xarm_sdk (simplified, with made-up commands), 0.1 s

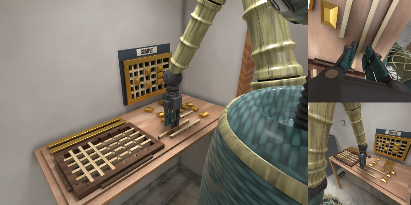R 500 -347 69, 0 2 -100, -98 17 0, 26. Camera 96 335 533, 55 -73 -41, -81 -59 -3
arm.set_servo_cartesian([500.1, -346.9, 68.9, -179.9, 0.9, -100.0])
arm.set_gripper_position(201)

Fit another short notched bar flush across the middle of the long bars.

arm.set_servo_cartesian([498.9, -350.6, 57.7, -180.2, 0.0, -100.8])
